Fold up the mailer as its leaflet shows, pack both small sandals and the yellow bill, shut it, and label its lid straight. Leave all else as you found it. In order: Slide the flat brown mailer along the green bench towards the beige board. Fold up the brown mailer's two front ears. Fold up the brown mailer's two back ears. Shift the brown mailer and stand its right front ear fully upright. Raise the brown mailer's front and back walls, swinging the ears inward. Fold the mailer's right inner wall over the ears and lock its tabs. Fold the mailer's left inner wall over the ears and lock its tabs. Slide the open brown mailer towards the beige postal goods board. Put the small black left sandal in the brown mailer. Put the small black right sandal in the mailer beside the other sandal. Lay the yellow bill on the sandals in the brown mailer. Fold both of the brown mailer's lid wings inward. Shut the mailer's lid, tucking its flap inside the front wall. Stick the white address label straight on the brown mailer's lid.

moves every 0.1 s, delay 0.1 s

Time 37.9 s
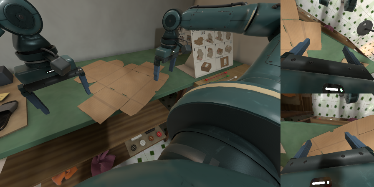C541 R528565357500600500428500430110e592508317 L445559307501600500429500430110e405515244 E455541

hold
R500498500 L500498500
R500493500e500493500 L500493500e500493500
R500486500e500485500 L500486500e500485500
R500479500e500480500 L500479500e500479500
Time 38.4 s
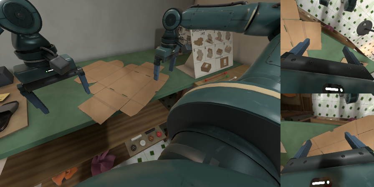C541 R528565357500600500428499430110e592509317 L445558307501600500429501430110e405515244 E455541

R500475500e500478500 L500475500e501477500
R500475500e500478500 L500475500e501477500
R500477500e500478500 L500476500e501478500
R500478500e500479500 L500478500e500479500
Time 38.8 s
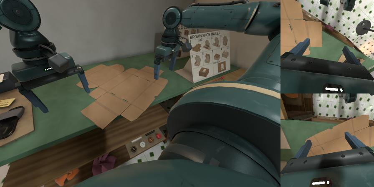C541 R528563357500600500428500430110e592509317 L445557307501600500429501430110e405515244 E455541

R500479500e500479500 L500479500e500479500
R500480500e500479500 L500481500e500480500
R500481500e500479500 L500481500e500480500
R500480500e500479500 L500480500e500480500
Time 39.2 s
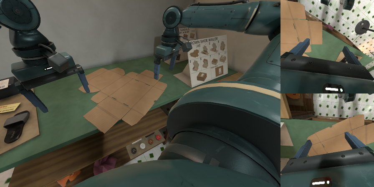C541 R528563357500600500428500430110e592508317 L445557307501600500429501430110e405514244 E455541

R500479500e500479500 L500479500e500479500
R500479500e500479500 L500479500e500479500
R500481500e500480500 L500481500e500480500
R500486500e500482501 L500486500e499483500
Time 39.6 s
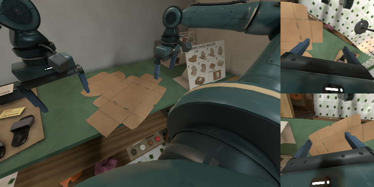C541 R528563357500600500428500430110e592508317 L445557307501600500429501430110e405514244 E455541

R500493500e500489501 L500493500e498490500
hold
hold
hold
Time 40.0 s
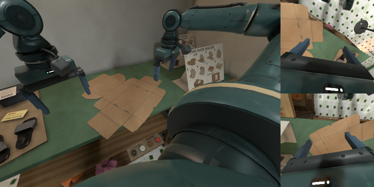C541 R528565357500600500428499430110e592508317 L445559307501600500429501430110e405515244 E455541

hold
hold
E511502
E536505
E570510
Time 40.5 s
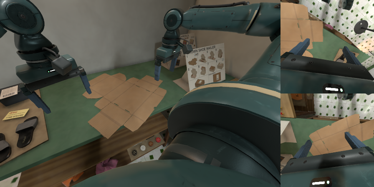C541 R531565356500600500427499432110e594508315 L447558308501600500427501431110e405515246 E457541

E602514
E624518
E631519
E621517
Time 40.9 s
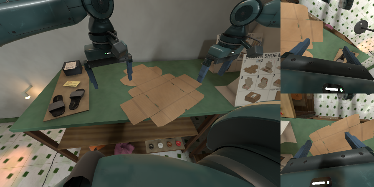C544 R581564333500600500405500468110e622507270 L485557324501600500406501467110e421513284 E481545

E596514
E561509
hold
hold
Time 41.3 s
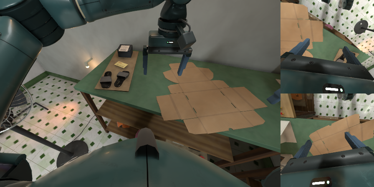C548 R614562296500600500400500505110e628506223 L521556324501600499400501504110e447512310 E503548

hold
hold
hold
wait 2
B504496494
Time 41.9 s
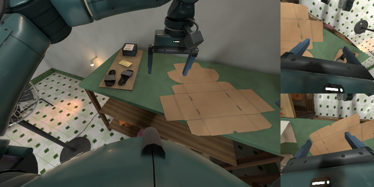C548 R617562292500600500400500509110e628506217 L525556323501600499400501509110e451512313 E505548

B512489482
B521480468
B528473458
B532469451
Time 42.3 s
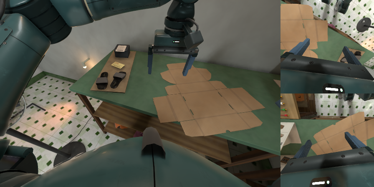C548 R617562292500600500400500509110e627506218 L525556323501600500400501509110e448512310 E505548

B533467449
B532468450
B528473457
B522479467
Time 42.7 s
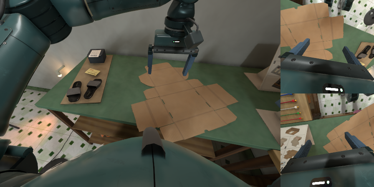C548 R617562292499600500400499509110e626506218 L525556323500600499400500509110e447512310 E505548

B513487480
B505496492
hold
hold
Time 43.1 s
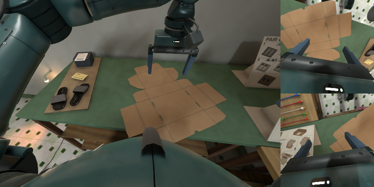C548 R617563292499600500400499509110e628506217 L525556323500600499400500509110e450512313 E505548

hold
hold
hold
hold
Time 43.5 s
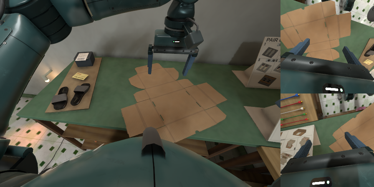C548 R617562292499600500400499509110e628506217 L525556323500600499400500509110e450512313 E505548

hold
R501502500
R503505501501501502500
R505509502502502503500e506515498
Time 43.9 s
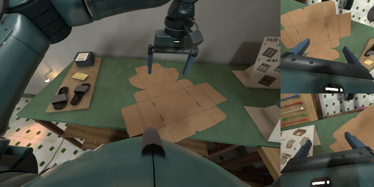C548 R617563292499600500400499509110e628506217 L525556323500600499400501509110e451512313 E505548

R506514504502502505500e509523499
R506519506503502506500e510529500
R504524509503501506500e510532503
R500529513503500507500e510536508
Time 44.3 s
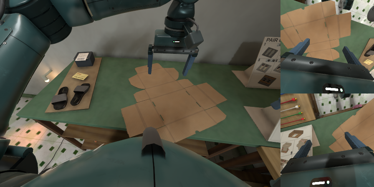C548 R619569294491600504401491512110e631515217 L525556323500600499400501509110e451512313 E505548

R496532517502499507500e510540513
R490534522502496507500e508540520
R483534527502494506500
R477533531501492504500e502536533 Le500502500
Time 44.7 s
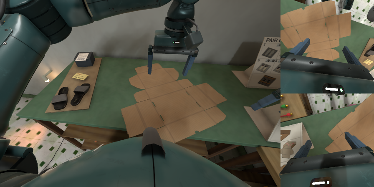C548 R616583302481598507402480508110e635531223 L525556323500600499400501509110e450512313 E505548

R473528535501491502500e500531539
R469522537502489499500e496523543
R467519536502487497500e493516544
R467514535502487495500e491509543
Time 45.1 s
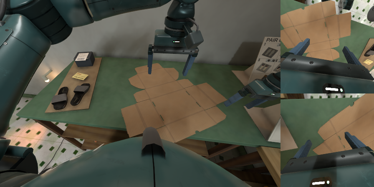C548 R604594317478597505403478493110e635544239 L525556323500600499400500509110e451512313 E505548

R470508534503488493500e489502542
R473504531503488492500e488498538
R477501527502489492500e487495535
R482499522502491492500e488493529
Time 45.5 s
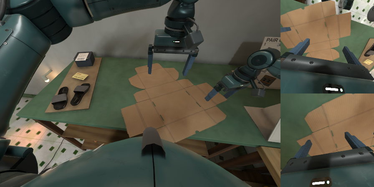C548 R593597330486599506404488476110e630546257 L525556323500600499400500509110e451512313 E505548

R487498517503493493500e490492522
R491497513502494495500e493494514
R494498508501496497500e495495510
hold
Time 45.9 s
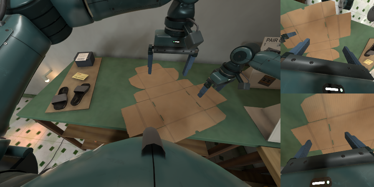C548 R586597338496600507407499464110e626543267 L525556323500600499400500509110e451512313 E505548

hold
hold
hold
R500500500 L501520495500494500460
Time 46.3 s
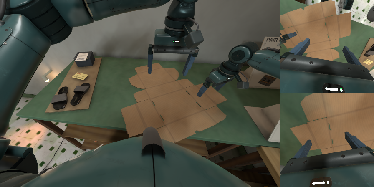C548 R586596338496600508407499463110e625542269 L525556323500600499400501509110e451512313 E505548

L503540489500487500500
L503549487500485500500e499516505
L503547487500485500500
L503547487500485500500
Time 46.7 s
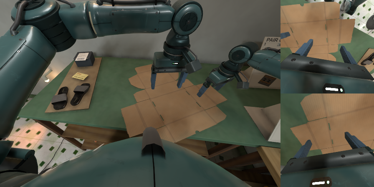C548 R586596338496600508407499463110e625542268 L526572319500600500400500491086e450517314 E505548

L503547487500485500500
L503547487500485500500
L503544488500486500500
L502527492500491500500e504511501
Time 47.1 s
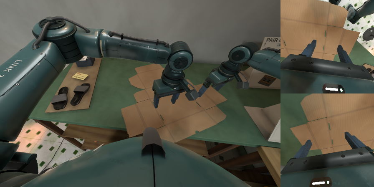C548 R586596338496600508407499463110e625542268 L527592313500600500405500469070e452526316 E505548

L501509497e501501500
L500500500
hold
R501502501500500499460 L500502500500500500480
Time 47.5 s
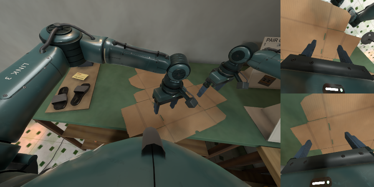C548 R586597338496600508407499463110e625542268 L528597312500600500407500464070e453529316 E505548

R505513505500500499460 L500513500
R508526510500501500460 L501527499
R510533513500501500460 L502534499
R510533513501500500461 L502534499
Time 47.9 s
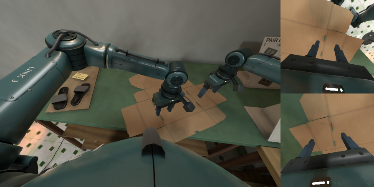C548 R588604341497600508407500464084e624544269 L528604312500600500407500464050e454532316 E505548

R511532513501500499500 L501533499
R510531512 L501532499e505515499
R506527507 L500528499500501500500
R502521502 L500521500
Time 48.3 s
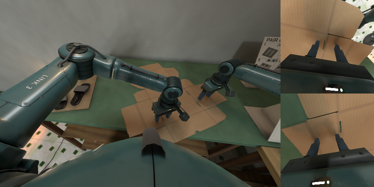C548 R593617347498600508407501464050e622549273 L529618311500600500407500464050e456540316 E505548

R501510500 L500512500
R500507500 L500508500500500500500
hold
hold
R491506491500507499500 L484507506500506500500
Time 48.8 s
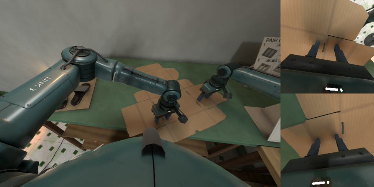C548 R593620347497600509407500464049e621552274 L529621312500600500407500464050e457542317 E505548

R481506483500513499500 L467506511500512500500
R473506477499515500500 L456506517500515501500
R472506476499515500500e503499495 L457506518500516501500e462494502
R472506477500515499500 L459506518500516500500e463494499
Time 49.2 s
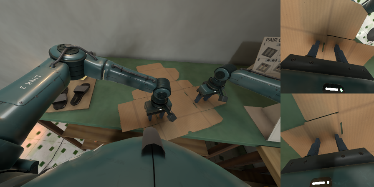C548 R586619342498600509402500478049e622552272 L519620315500600500403500478050e447541318 E505548

R469506476499515499500e500502499 L459506518500516500500e464496499
R467507476499515500500 L460506519500516500500
R467507476499516500500 L461506520500516501500
R466507477498516500500 L462506521500515501500
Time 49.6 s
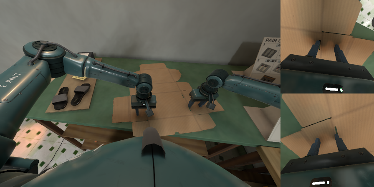C548 R576620334500599510400501498049e623552271 L505621321501600500400501498049e433539317 E505548

R465507477498514500500 L466506518500514500500
R477507485499508499500 L478506512500509500500
R490507493 L490506506500504501500
hold
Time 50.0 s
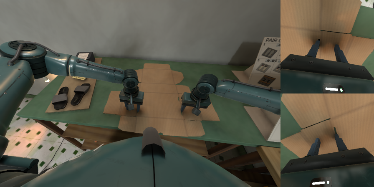C548 R563620325502599510402500520049e620554274 L491621329500600500402500519050e422538315 E505548

R498507498498500500500
hold
hold
R501487495499499499521 L493487500500500500520
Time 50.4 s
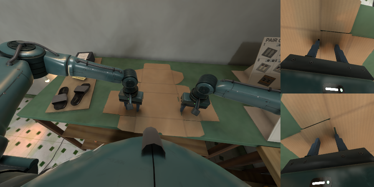C548 R563620325502600509402500521049e620554274 L491621329500600500402500520050e422538314 E505548

R507469489498499500500 L487469497500499500500e484480494
R518463481498499500500 L477464491501498500500e474475489
R528472471497498500500 L466472483501497500500e465480483
R532478467496497501500 L459478481500497500500
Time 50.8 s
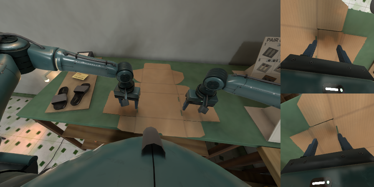C548 R567610320502600507402500519070e624550268 L485611327500600500402500518070e415531311 E505548

R533478467496497501500 L458479481499497500500
R533478467496497500500 L459479481499497500500
R530480469496497500500 L462480482500497501500
R519488481 L476488489
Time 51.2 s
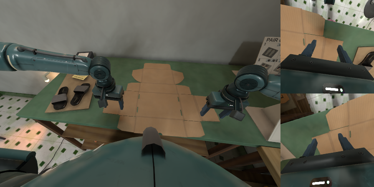C548 R581601306501600502401500515070e633543250 L467602319501600500401501514070e396527300 E505548

R507496493
R501501500
hold
R500501500500500500500
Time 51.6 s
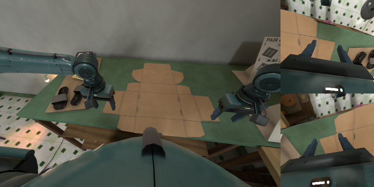C548 R585597301501600500401500513070e634541243 L461598316500600500401500512070e391526295 E505548

hold
R502508501 L499507499
R504521501500499499500 L499520498500499500500
R505530501500498499500 L499529496500498500500e502510504
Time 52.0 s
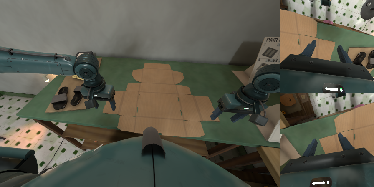C548 R586599301501600500401500513070e634542244 L461599316500600500401500512070e391526295 E505548

R505533501500498499500 L500532496500498501500e506511507
R506533502 L500532496e506512507
R506532502500498499500 L500532496500498500500
R504528501 L499528497
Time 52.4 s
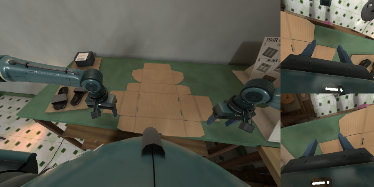C548 R588612302502600500401502511070e634544244 L461613314499600500401499510070e393531298 E505548

R502523500 L499522498
R501515500 L500514499
hold
L500505500
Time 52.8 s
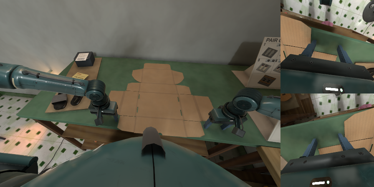C548 R589621303502600501400502509069e634547246 L461622314499600501400499509070e394536299 E505548

hold
L500505500500500502500
hold
hold
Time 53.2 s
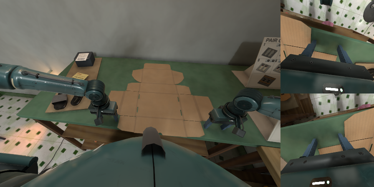C548 R589621303501600501400501509069e634547245 L461622314500600500400500509070e394536299 E505548

R494503500 L505503500
R489502501e498501510 L509501499
R488501501e497501511 L509501499
Re498500507 L504501500
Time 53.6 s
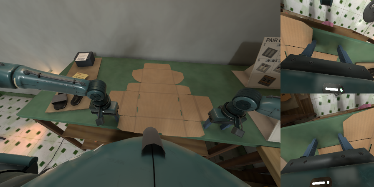C548 R588620302502600500400501510069e633547246 L462621313499600500400499509070e395536300 E505548

R497499500 L501498501
R497495500 L501495501
R496488501 L502488501
R495482501 L503483500
